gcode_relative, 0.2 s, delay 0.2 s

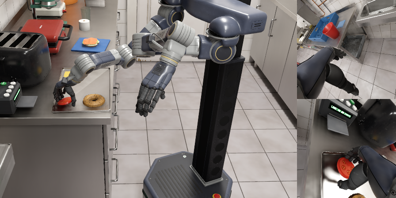R 645 -106 20, -1 0 -100, 61 -79 0, 68, tips 13 6 124, 22 89 125, 4 87 124, -13 88 122, -27 90 109. L 460 390 263, 0 0 -100, -90 -43 0, 96, tips 15 12 123, 21 -106 124, 4 -106 125, -13 -107 122, -28 -104 102. Base. Camera 878 1238 861, -37 -77 -53, -91 41 4

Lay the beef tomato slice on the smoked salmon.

T1 G91 G1 X0.0 Y0.0 Z0.0 A0.0 B0.0 C0.0 S62.5
T1 M100 (thumb) 0.9 8.6 0.0
